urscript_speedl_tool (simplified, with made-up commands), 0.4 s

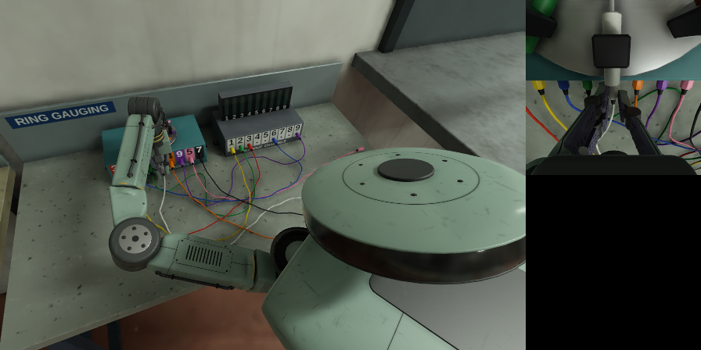R -273 735 622, 0 100 0, 92 0 38, 13. Base. Camera 792, 6 76 65, 100 -8 0

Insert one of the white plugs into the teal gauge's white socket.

speedl(in_tool([0.028, -0.004, -0.002, 0.00, 0.02, -0.04]), a=5)
rq_move(255)
set_base([0.000, 0.000, 0.000])
